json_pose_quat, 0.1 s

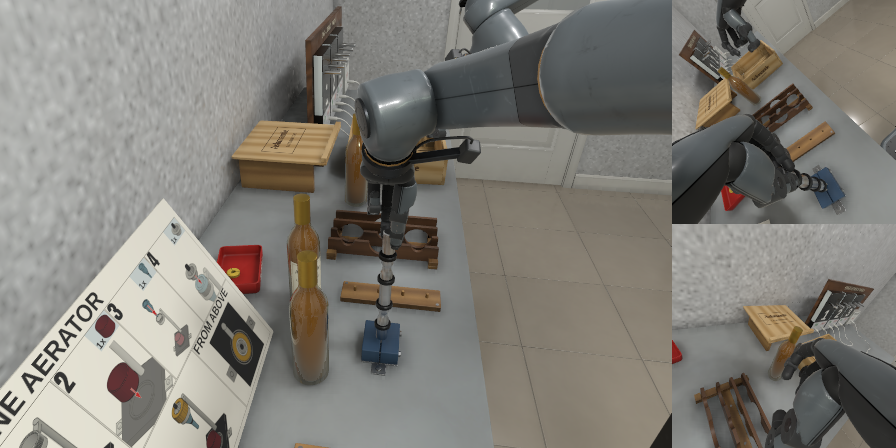R 409 -423 267, 23 12 -96, 44 -90 -1, 23, tips 17 19 108, 26 74 109, 6 44 75, -13 40 66. L 495 -115 235, 2 18 -98, 12 98 18, 6, tips 20 -37 123, 24 -55 123, 6 -63 124, -13 -42 57. Camera 587 443 616, -1 -84 -54, -100 1 1
{"right": {"position": [0.409, -0.423, 0.267], "rotation": [0.033, -0.966, -0.223, -0.129], "gripper": 0.023, "thumb": [0.017, 0.019, 0.108], "index": [0.026, 0.074, 0.109], "middle": [0.006, 0.044, 0.075], "ring": [-0.013, 0.040, 0.066]}, "left": {"position": [0.495, -0.115, 0.235], "rotation": [0.007, 0.059, 0.994, 0.090], "gripper": 0.006, "thumb": [0.020, -0.037, 0.123], "index": [0.024, -0.055, 0.123], "middle": [0.006, -0.063, 0.124], "ring": [-0.013, -0.042, 0.057]}}

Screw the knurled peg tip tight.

{"right": {"position": [0.411, -0.425, 0.266], "rotation": [0.034, -0.966, -0.223, -0.128], "index": [0.026, 0.073, 0.109]}, "left": {"position": [0.500, -0.117, 0.234], "rotation": [0.019, 0.246, 0.965, 0.088], "gripper": 0.000, "thumb": [0.019, -0.058, 0.114], "index": [0.024, -0.050, 0.121], "middle": [0.006, -0.053, 0.120], "ring": [-0.013, -0.043, 0.056]}}
